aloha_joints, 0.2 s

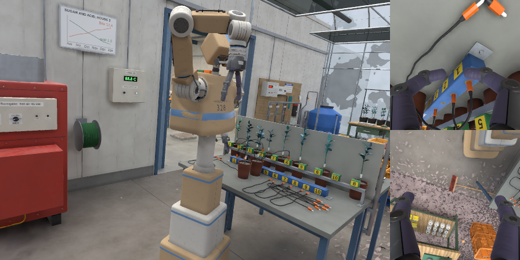R joints -5 146 32 109 -83 59 43, 273 -363 582, 0 0 -100, 0 100 0, 126, tips 0 -74 146, 0 74 147. L joints -59 69 -68 61 55 8 17, -119 628 77, 29 5 -95, -25 97 -2, 25, tips 0 21 130, 0 -20 131. Torso joints 679. Base. Camera 648 -1255 625, -49 85 -18, 85 52 9
[-1.021, 1.200, -1.182, 1.071, 0.968, 0.145, 0.298, 0.20, 0.000, 0.021, 0.130, 0.000, -0.020, 0.131, -0.079, 2.554, 0.562, 1.906, -1.454, 1.033, 0.746, 1.00, 0.000, -0.074, 0.146, 0.000, 0.074, 0.147, 0.679, 0.000, 0.000, 0.000]

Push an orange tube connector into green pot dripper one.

[-0.916, 1.425, -1.264, 1.306, 0.664, 0.135, 0.119, 0.19, 0.000, 0.022, 0.130, 0.000, -0.021, 0.131, -0.079, 2.553, 0.560, 1.905, -1.455, 1.033, 0.744, 1.00, 0.000, -0.074, 0.146, 0.000, 0.074, 0.147, 0.679, 0.000, 0.000, 0.000]
